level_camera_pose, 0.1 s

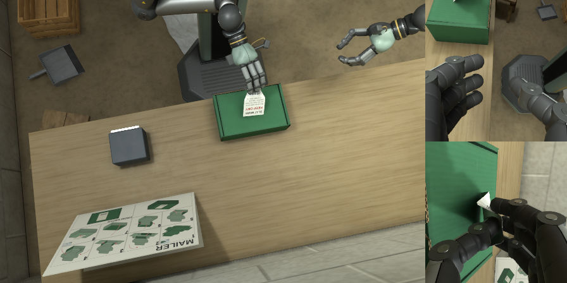R 145 999 386, 38 47 -80, 21 -88 -42, 0, tips 0 -4 144, 23 3 144, 0 9 147, -23 2 146. L 430 944 485, -76 64 -13, -18 -1 98, 27, tips 0 23 144, 23 -22 146, 0 -22 146, -23 -22 146. Base. Camera 2009, 0 98 20, 100 0 0
R536750347538547420521412458000t500500500i500500500m500500500r500500500 L607736371424564487482499598027t500500500i500500500m500500500r500500500 B500500500

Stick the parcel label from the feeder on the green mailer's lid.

R536750346538547420521412458000t500506497m500488495r500501500 L607736371424564487482499598028
